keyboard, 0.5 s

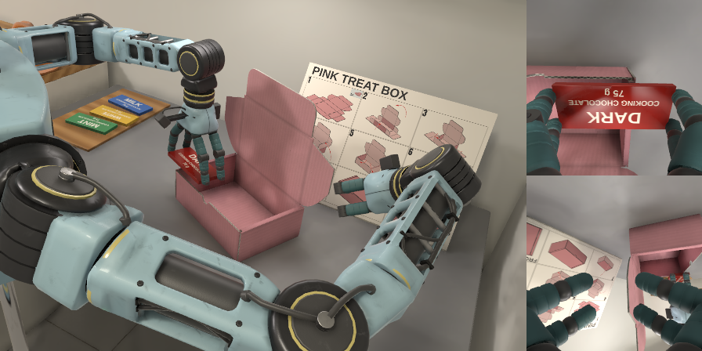R 220 463 676, -25 68 69, -94 0 -35, 37, tips 19 -26 111, 19 26 111, -19 27 111, -19 -26 110. L -82 531 860, -1 100 0, -62 -1 78, 112, tips 19 68 130, 19 -68 130, -19 -69 130, -19 68 130. Base. Camera 633, 6 54 84, 99 -11 0

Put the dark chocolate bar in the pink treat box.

R> d1 s1 x1 L> d54 s26 x7
